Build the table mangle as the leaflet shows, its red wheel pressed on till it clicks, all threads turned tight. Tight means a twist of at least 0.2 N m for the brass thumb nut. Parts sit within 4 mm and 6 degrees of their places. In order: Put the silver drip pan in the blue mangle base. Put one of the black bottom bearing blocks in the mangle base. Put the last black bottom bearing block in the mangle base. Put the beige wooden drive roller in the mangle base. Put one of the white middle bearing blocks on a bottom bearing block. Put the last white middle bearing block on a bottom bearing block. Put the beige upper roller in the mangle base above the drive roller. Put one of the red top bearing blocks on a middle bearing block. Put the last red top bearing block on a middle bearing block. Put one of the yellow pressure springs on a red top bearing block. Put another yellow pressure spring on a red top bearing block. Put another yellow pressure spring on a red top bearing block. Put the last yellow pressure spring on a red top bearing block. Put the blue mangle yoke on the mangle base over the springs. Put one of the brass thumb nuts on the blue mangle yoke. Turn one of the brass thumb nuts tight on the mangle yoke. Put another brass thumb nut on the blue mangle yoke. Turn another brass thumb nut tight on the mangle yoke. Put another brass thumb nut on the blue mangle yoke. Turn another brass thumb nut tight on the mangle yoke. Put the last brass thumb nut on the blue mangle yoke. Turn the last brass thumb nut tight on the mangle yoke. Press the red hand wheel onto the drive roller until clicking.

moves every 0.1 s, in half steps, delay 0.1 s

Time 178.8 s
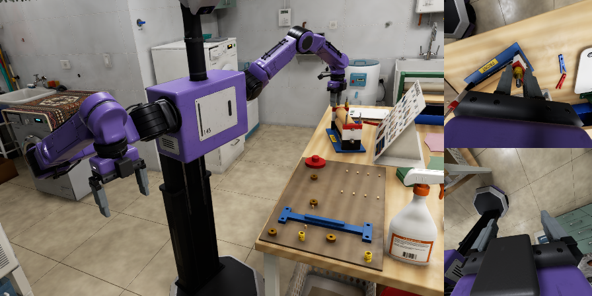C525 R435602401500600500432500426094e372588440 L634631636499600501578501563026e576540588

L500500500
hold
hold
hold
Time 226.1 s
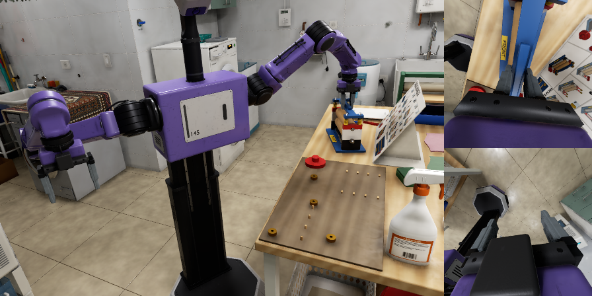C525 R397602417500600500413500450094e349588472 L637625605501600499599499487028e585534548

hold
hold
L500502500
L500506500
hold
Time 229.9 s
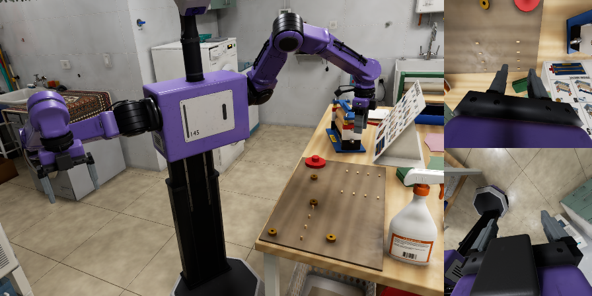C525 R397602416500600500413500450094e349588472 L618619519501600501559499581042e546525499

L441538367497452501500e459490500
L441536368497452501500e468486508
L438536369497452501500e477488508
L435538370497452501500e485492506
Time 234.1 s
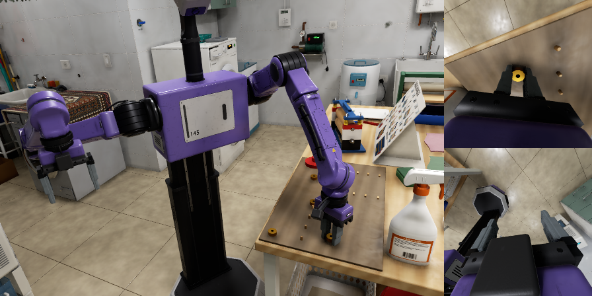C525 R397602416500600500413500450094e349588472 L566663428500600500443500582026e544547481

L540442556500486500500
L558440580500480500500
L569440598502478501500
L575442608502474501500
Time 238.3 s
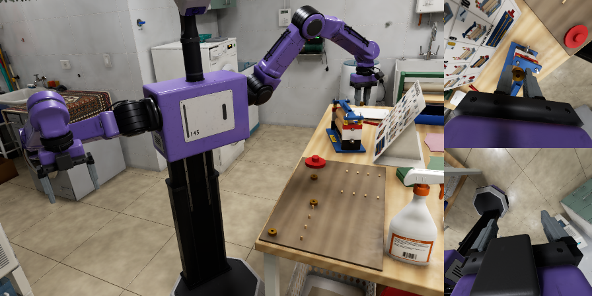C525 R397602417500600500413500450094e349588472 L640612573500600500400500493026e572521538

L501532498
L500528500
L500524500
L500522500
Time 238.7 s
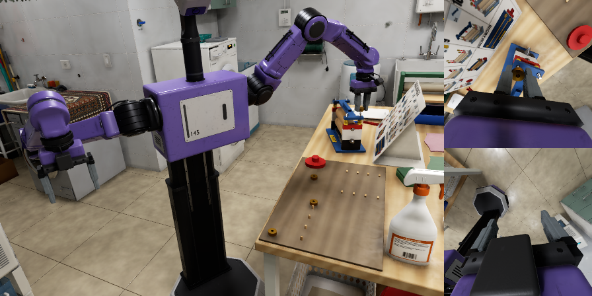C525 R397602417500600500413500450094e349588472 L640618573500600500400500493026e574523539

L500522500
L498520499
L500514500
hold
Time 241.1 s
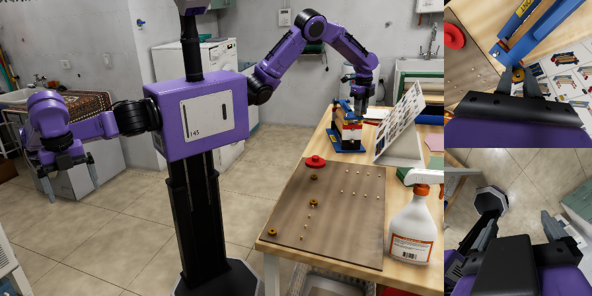C525 R397602417500600500413500450094e349588472 L640622573500600500593500537026e575523542

L499504497502646501500e502502501
L499504497502646501500e502502501
L499504497499648502500e498498512
L499504497499648502500
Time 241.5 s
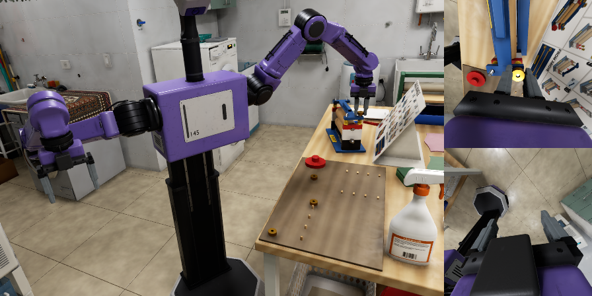C525 R397602417500600500413500450094e349588472 L640622573501600501592500460026e575523542

L499504497501640503500
L499504497499604502500
hold
hold
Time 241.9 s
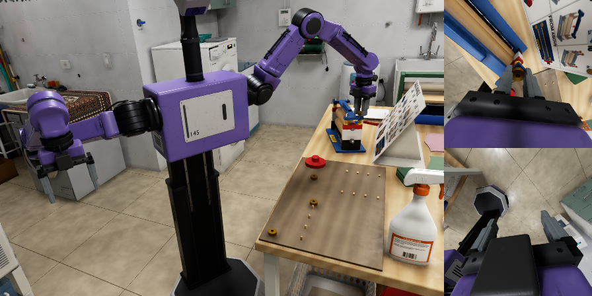C525 R397602417500600500413500450094e349588472 L640622573500600500545500411026e574522547

L499504497500508500500
hold
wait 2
L500500500
hold
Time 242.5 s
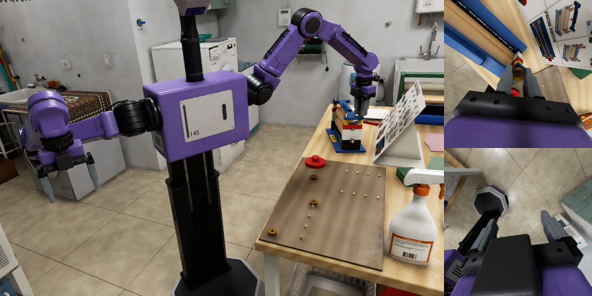C525 R397602417500600500413500450094e349588472 L640622573501600500539500408026e573522549

hold
hold
L500500500500500500510
L500500500500500500507
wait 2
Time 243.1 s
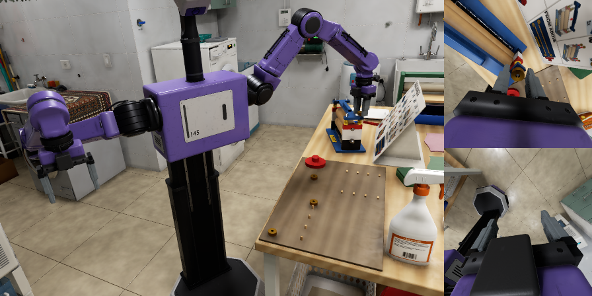C525 R397602417500600500413500450094e349588472 L640622573501600500539500408033e573522549

L500500500500484500500
L498502499500442500500
L498504499500398500500
L498504499500368500500e515516444
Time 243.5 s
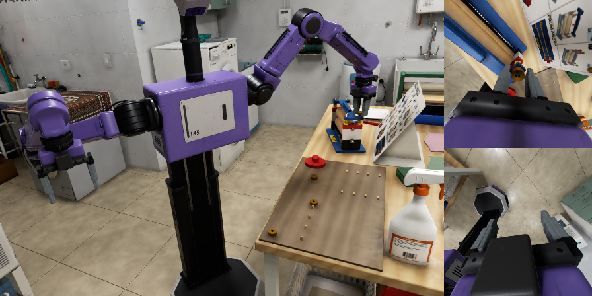C525 R397602417500600500413500450094e349588472 L640622573500600500553500415033e574522548

L499502497500354500500
L501500498500350500500
L500500500500350500500e516522447
L500498500498350499500
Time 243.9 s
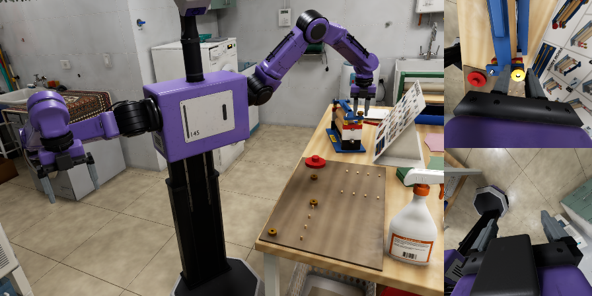C525 R397602416500600500413500450094e349588472 L640622573500600501597500478033e576524539

L500500500498350499500e514524450
L500500500498350499500
L500500500500350500500
L500500500500350500500
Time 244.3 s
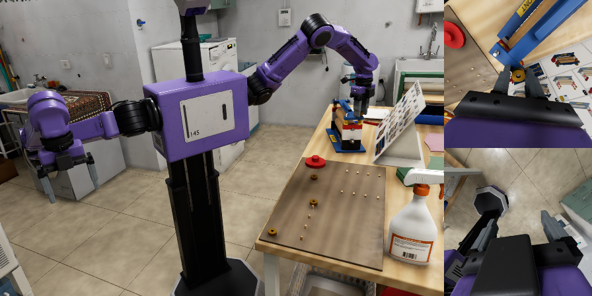C525 R397602417500600500413500450094e349588472 L640622573500600500583500556033e578528532

L500500500500350500500e511524465
L500500500500350500500
L500500500500350500500
L500500500500350500500e508524473
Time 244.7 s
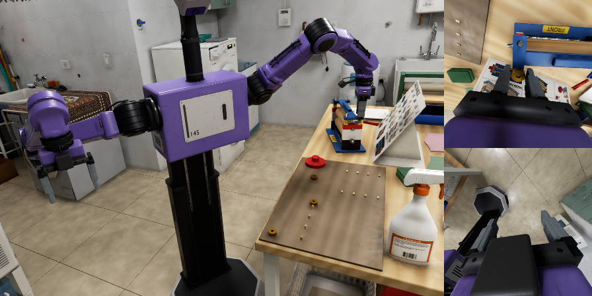C525 R397602417500600500413500450094e349588472 L640622573500600501515499599033e580531526

L500500500500348500500
L500498500500348500500
L500498500498350499500e506520481
L500500500498350499500
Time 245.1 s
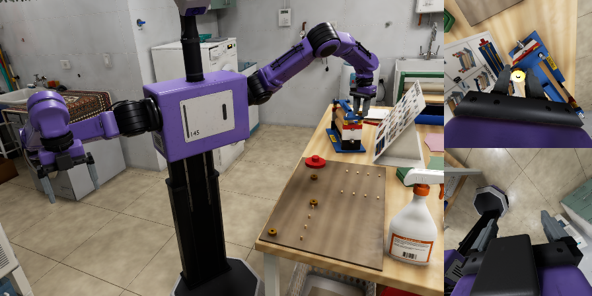C525 R397602417500600500413500450094e349588472 L640622573500600501437499578033e581535522

L500500500501350498500
L500500500500348500500e504518484
L500500500500348500500
L500500500500350500500
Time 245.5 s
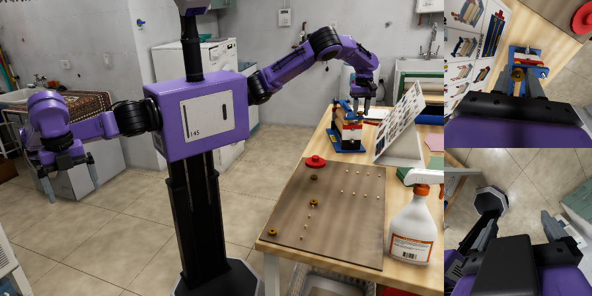C525 R397602417500600500413500450094e349588472 L640622573500600500400500507033e582537520

L500500500500350500500e505514487
L500500500501350498500
L499500502501348498500e505514487
L500500500501348498500
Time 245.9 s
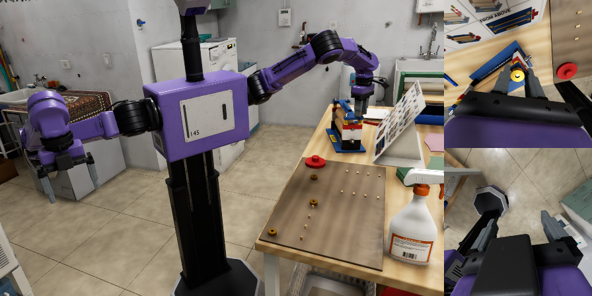C525 R397602417500600500413500450094e349588472 L640622573500600500427500432033e583540518

L500498500500366500500e502512492
L500498500500410500500
L500500500500452500500
L500500500
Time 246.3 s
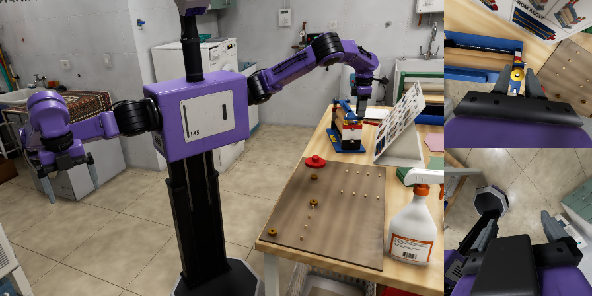C525 R397602417500600500413500450094e349588472 L640622573500600500485500401033e583541516

hold
hold
hold
L500500500500500500483
hold
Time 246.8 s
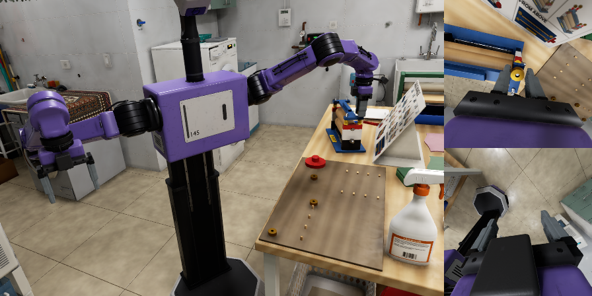C525 R397602417500600500413500450094e349588472 L640622573500600501490501400033e583542516

hold
hold
L501500498500504500500
L501500498500538500500
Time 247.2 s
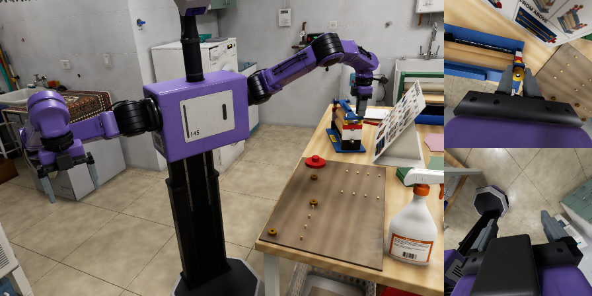C525 R397602417500600500413500450094e349588472 L640622573500600501490501400024e583542516

L501500498500584500500e500494504
L501500498500624500500
L501500498499644502500e498490508
L501500498499652502500
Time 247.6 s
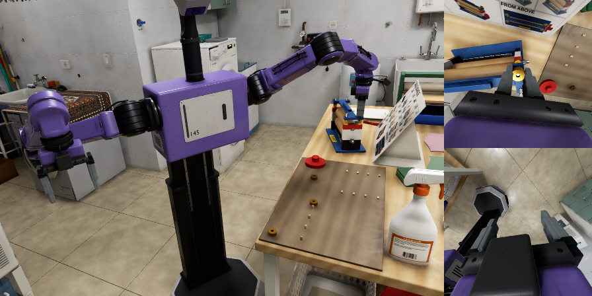C525 R397602417500600500413500450094e349588472 L640622573500600501449501414024e583541517

L501500498499654502500e497490510
L501500498499654502500
L499500497499654502500e497488510
L499500497499654502500
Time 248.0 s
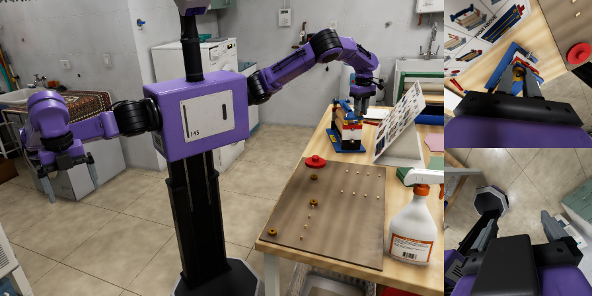C525 R397602417500600500413500450094e349588472 L640622573500600500402500479024e582539518

L499500497499654502500
L499500497501654503500e496484516
L499500497502654501500
L499500497502656501500e494486515
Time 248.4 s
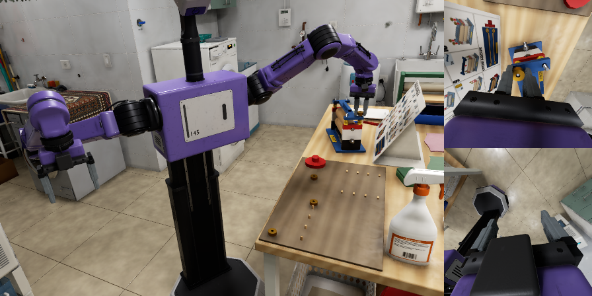C525 R397602417500600500413500450094e349588472 L640622573500600500419500559024e581536521

L499500497502656501500
L499500497501656503500e494484519
L498500499501654503500
L498500499502654501500e494480524
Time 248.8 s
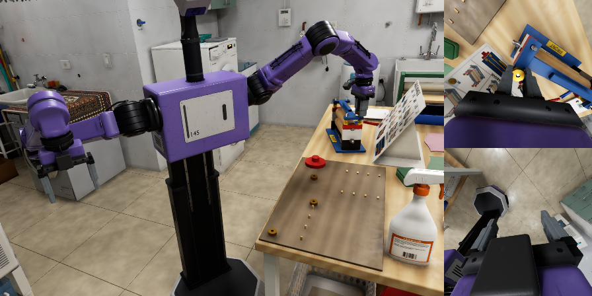C525 R397602417500600500413500450094e349588472 L640622573500600500490500599024e580533524

L498500499502654501500
L498500499502654501500e491478529
L498500499502656501500
L498500499502656501500e489478535
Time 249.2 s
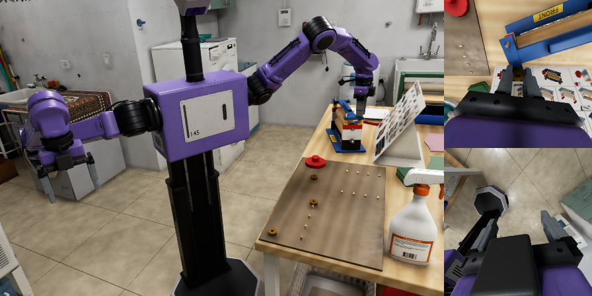C525 R397602417500600500413500450094e349588472 L640622573500600500567500574024e579530528

L498500499500654500500
L498500499500654500500e488478542
L500500500500654500500
L500500500500654500500
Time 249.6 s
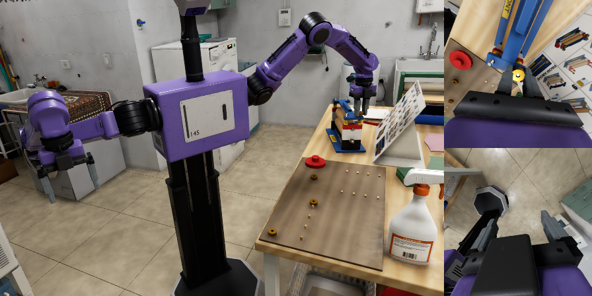C525 R397602417500600500413500450094e349588472 L640622573500600500600500500024e577526534

L500500500500654500500e486480554
L500500500502654501500
L500500500502652501500
L500500500502616501500
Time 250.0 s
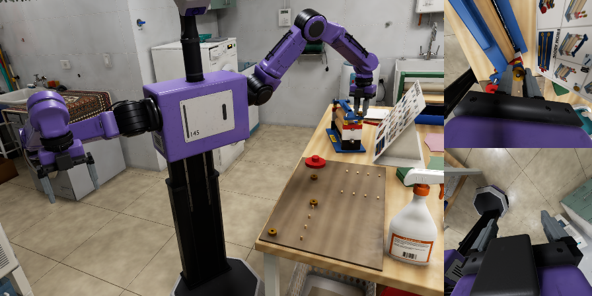C525 R397602417500600500413500450094e349588472 L640622573500600500567500425024e575523543

L500500500500570500500
hold
hold
hold
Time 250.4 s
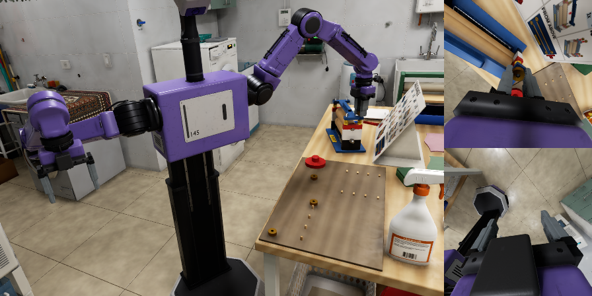C525 R397602417500600500413500450094e349588472 L640622573500600500532500405024e573522549

hold
L501500498500500500510
L501500498500500500509
hold
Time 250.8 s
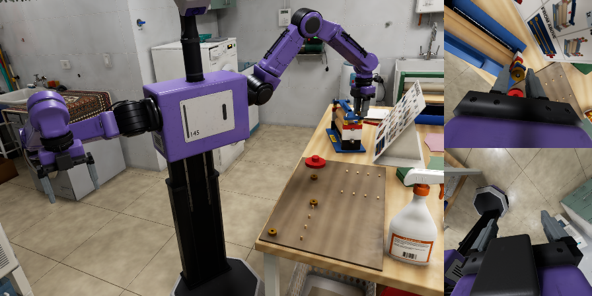C525 R397602417500600500413500450094e349588472 L640622573500600500531500405034e573522549

hold
L499500502500484500500
L499500502500440500500e509506468
L499498502500396500500
L500498500500366500500
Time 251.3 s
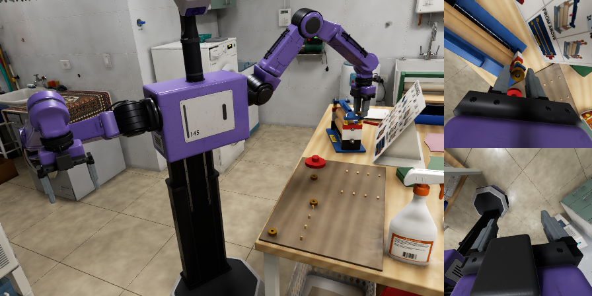C525 R397602417500600500413500450094e349588472 L640622573500600500539500408033e574522548

L501498498500352500500e515518440
L501500498500350500500
L500500500500348500500
L500500500500348500500e515524449
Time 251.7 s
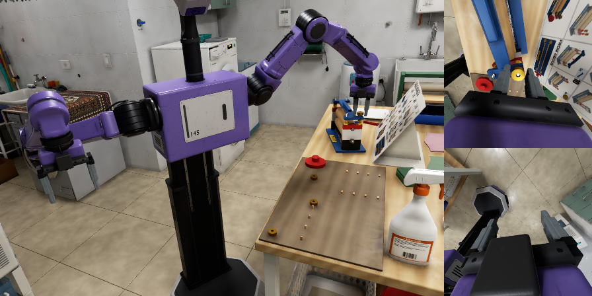C525 R397602416500600500413500450094e349588472 L640622573500600501592500461033e576524539

L500500500500348500500
L500500500500346500500
L501500498500346500500e511526460
L500500500500348500500
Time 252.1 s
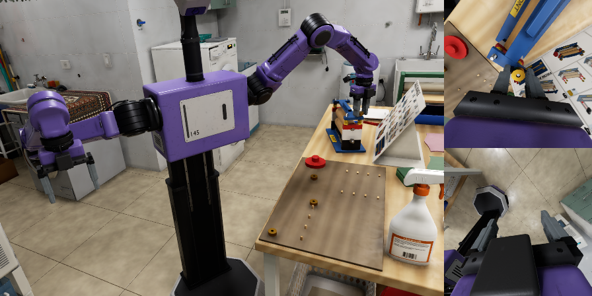C525 R397602417500600500413500450094e349588472 L640622573500600500591500542033e578528531

L500500500501348498500e511526465
L500500500501348498500
L500500500500346500500e509524471
L500500500498346499500
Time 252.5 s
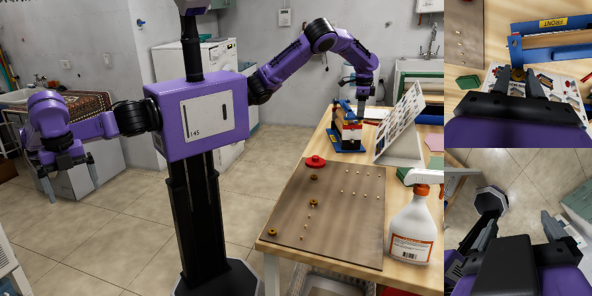C525 R397602417500600500413500450094e349588472 L640622573500600501530499595033e580532526

L500500500498348499500e508522477
L500500500498348499500
L500500500500348500500e507520479
L500500500500346500500
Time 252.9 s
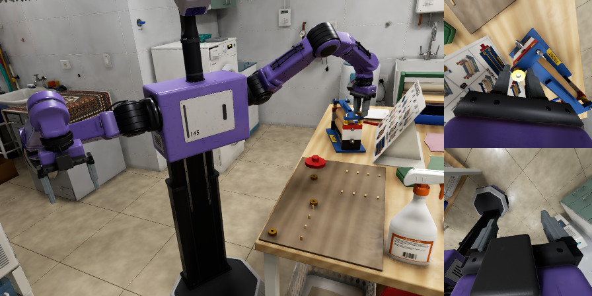C525 R397602417500600500413500450094e349588472 L640622573500600500449500586033e581535522

L500500500500346500500e505520482
L500500500500346500500
L499500502500348500500
L500498500500348500500e503514486
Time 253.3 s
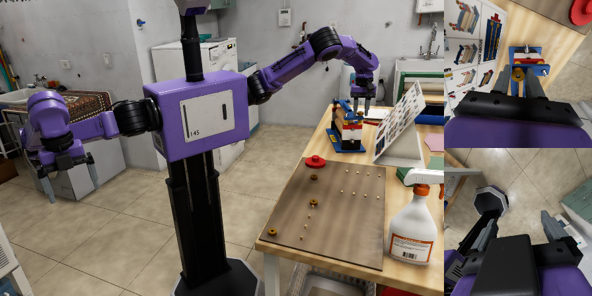C525 R397602417500600500413500450094e349588472 L640622573500600500402500519033e582538519

L500500500501348498500
L500500500501346498500e503516486
L500500500501346498500
L499500502500346500500e503514490
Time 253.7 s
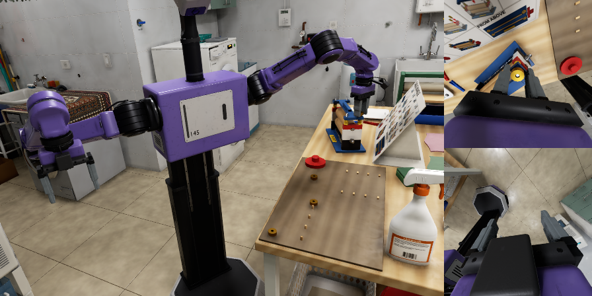C525 R397602417500600500413500450094e349588472 L640622573500600500420500440033e582540517

L500498500500364500500
L500500500500408500500
L500500500500452500500
hold
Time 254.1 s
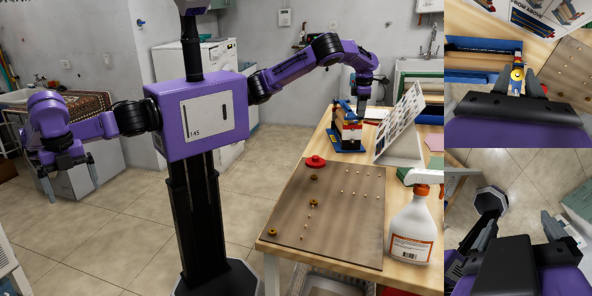C525 R397602417500600500413500450094e349588472 L640622573500600500482500402033e583542516

hold
hold
L500500500500500500483
hold
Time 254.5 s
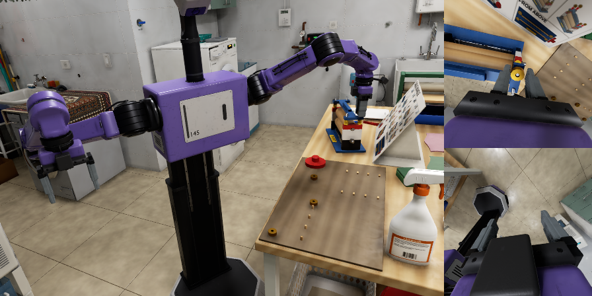C525 R397602417500600500413500450094e349588472 L640622573500600500490500401033e583542516

hold
hold
L501500498500504500500
L501500498500538500500
L501500498500584500500e499496502
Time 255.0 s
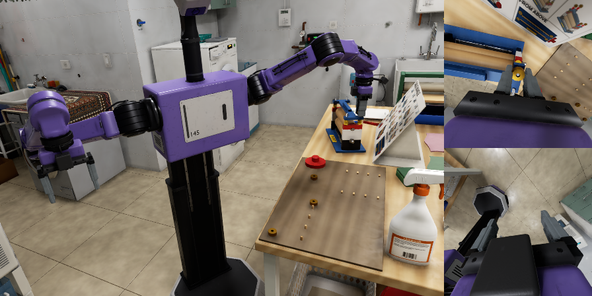C525 R397602417500600500413500450094e349588472 L640622573500600501489501401026e583542516

L501500498500622500500
L501500498500644500500e499492506
L501500498500650500500
L501500498499652502500e498490508
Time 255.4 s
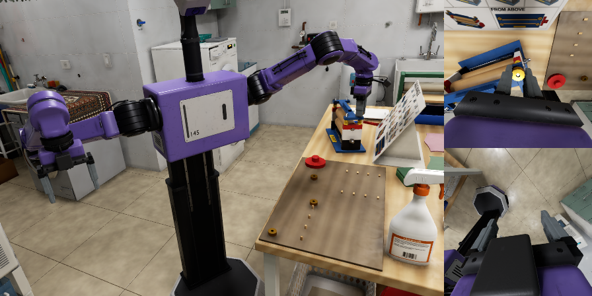C525 R397602417500600500413500450094e349588472 L640622573500600501433501426026e583541517

L501500498499654502500
L499500497499654502500e497488510
L499500497499654502500
L499500497499654502500e495486513
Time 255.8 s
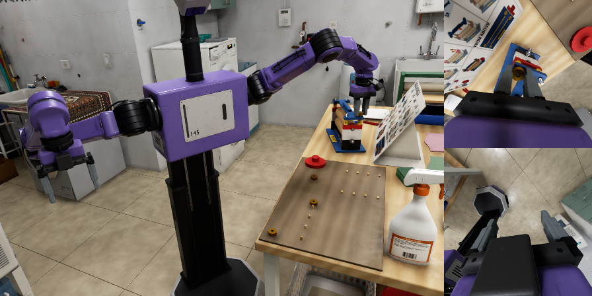C525 R397602417500600500413500450094e349588472 L640622573500600501400500500026e582539519

L499500497499654502500
L499500497499654502500e496484516
L499500497501654503500
L499500497501654503500
